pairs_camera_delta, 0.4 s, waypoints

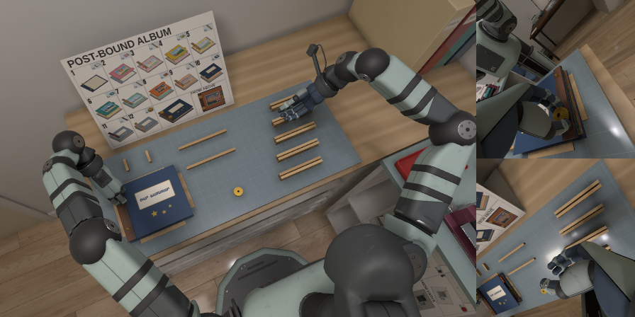R 119 -130 873, -87 47 11, 18 11 98, 17, tips 13 24 104, 17 54 105, 3 54 105, -11 55 102. L -343 104 914, 0 37 93, -72 -65 25, 18, tips 13 -25 104, 20 -55 105, 5 -56 105, -8 -36 47. Base. Camera 952, 1 -37 -93

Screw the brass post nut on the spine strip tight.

R: position x=+0 y=+0 z=+0 grip=+1 thumb thumb_x=+0 thumb_y=+0 thumb_z=+0 index index_x=+1 index_y=+1 index_z=+0 middle middle_x=+0 middle_y=+0 middle_z=+0 ring ring_x=-1 ring_y=+0 ring_z=+1 | L: position x=+1 y=+0 z=+0 rotation rx=-0.3 ry=-1.3 rz=-3.3 grip=-14 thumb thumb_x=+0 thumb_y=-2 thumb_z=+0 index index_x=+0 index_y=+1 index_z=+0 middle middle_x=+0 middle_y=+1 middle_z=+0 ring ring_x=+0 ring_y=+1 ring_z=+1 | base forward=+0 left=-1 turn_left=+0.0
